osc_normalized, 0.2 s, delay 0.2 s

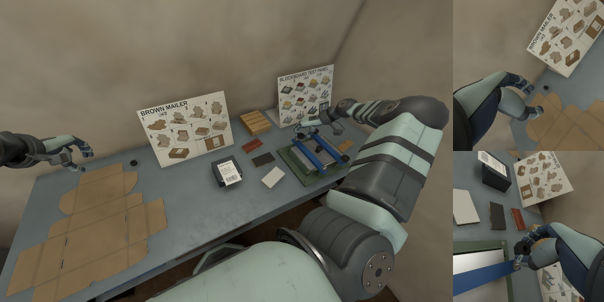R 444 -556 163, -1 0 -100, 73 68 0, 26, tips 13 20 104, 21 58 105, 6 58 105, -8 37 47. L 487 238 348, 0 0 -100, -99 17 0, 36, tips 12 -15 104, 20 -63 105, 6 -63 105, -8 -34 55. Base. Head -23 53. Camera 125 -35 695, 56 -23 -80, -39 -92 0

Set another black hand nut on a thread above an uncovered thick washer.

[-0.005, 0.005, 0.006, -0.003, -0.002, -0.001, 0.73, 0.000, 0.000, 0.000, 0.000, 0.000, 0.000, 0.000, 0.000, 0.000, 0.000, 0.000, 0.000, -0.007, 0.008, 0.001, 0.000, 0.000, 0.000, 0.12, 0.000, 0.000, 0.000, 0.000, 0.000, 0.000, 0.000, 0.000, 0.000, 0.000, 0.000, 0.000, 0.055, -0.077, -0.002, 0.000, 0.000]
